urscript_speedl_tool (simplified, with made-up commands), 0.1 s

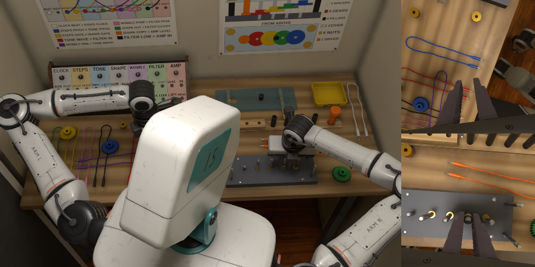R 226 1121 662, 1 98 20, 100 0 -5, 16. L -165 1030 650, 0 100 0, 46 0 -89, 23. Base. Camera 1178, -2 82 57, 100 3 0

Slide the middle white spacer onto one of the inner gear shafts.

right: speedl(in_tool([-0.012, 0.001, 0.042, 0.00, 0.00, 0.00]), a=5)
right: rq_move(254)
left: speedl(in_tool([0.000, 0.000, 0.000, 0.00, 0.00, 0.00]), a=5)
left: rq_move(210)
set_base([0.000, 0.000, 0.00])
